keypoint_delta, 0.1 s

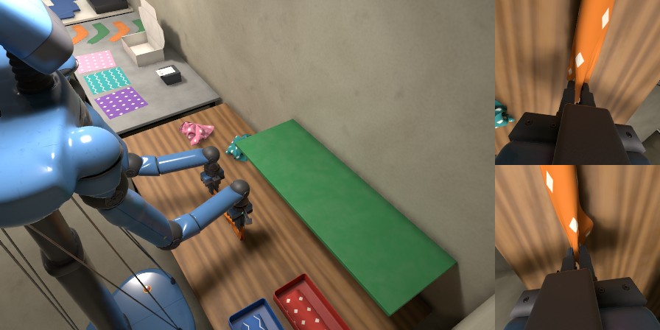R -8 1224 846, 0 100 -1, 83 0 56, 11. L -130 1225 1030, 0 100 -1, -83 0 -55, 14. Base. Camera 1348, 1 72 70, 100 -2 0

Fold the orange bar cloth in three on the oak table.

R499499498505501503497501498 L499499498505500503497500498 B499500500
